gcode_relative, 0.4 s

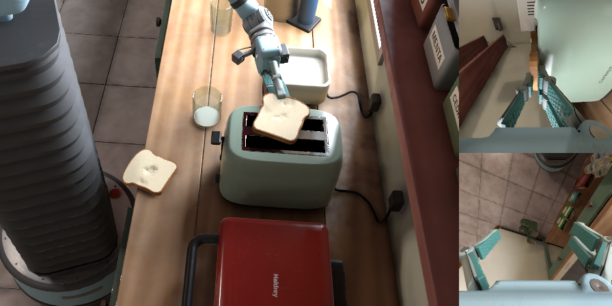R 552 -212 278, 0 0 -100, 0 100 0, 120. L 299 595 204, 99 -12 -7, -7 6 -100, 8. Camera 1008 210 1059, -55 21 -81, 30 95 4

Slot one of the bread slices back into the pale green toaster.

T1 G91 G1 X0.2 Y0.2 Z0.0 A0.0 B0.0 C0.0 S120.0
T2 G91 G1 X0.8 Y-0.3 Z1.5 A0.0 B0.0 C0.0 S8.6
